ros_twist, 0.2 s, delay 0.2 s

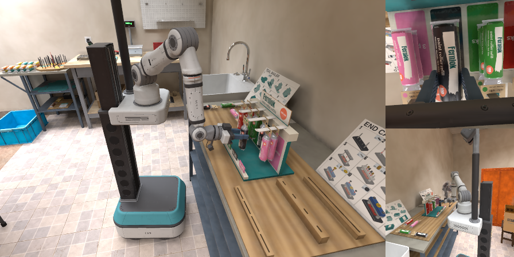R 556 -299 972, 97 18 -17, -18 98 0, 36. Base. Camera 316 -1125 1491, 0 86 -51, 100 -1 -1

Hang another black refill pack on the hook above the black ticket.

twist: {linear: {x: 0.040, y: 0.008, z: -0.008}, angular: {x: 0.00, y: 0.00, z: 0.00}}
gripper: {position: 0.033}
cmd_vel: {linear: {x: 0.000, y: 0.000}, angular: {z: 0.00}}
